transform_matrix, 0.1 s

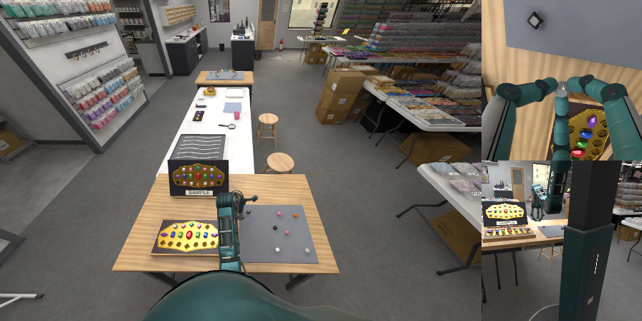R 467 -127 85, 1 -1 -100, -77 64 -1, 15, tips 0 -15 152, 14 8 152, -14 8 151. Base. Head -19 45. Camera 107 -27 833, 67 -23 -71, -33 -94 0
matrix: -0.643 -0.766 0.006 0.467 -0.766 0.643 -0.008 -0.127 0.002 -0.010 -1.000 0.085; gripper: 0.015; thumb: 0.000 -0.015 0.152; index: 0.014 0.008 0.152; middle: -0.014 0.008 0.151
base: 0.000 0.000 0.000
head: -0.339 0.786

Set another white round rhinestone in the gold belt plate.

matrix: -0.574 -0.819 0.001 0.470 -0.819 0.574 0.004 -0.067 -0.004 0.001 -1.000 0.085; gripper: 0.000; thumb: 0.000 -0.005 0.147; index: 0.001 0.001 0.145; middle: -0.002 0.001 0.145
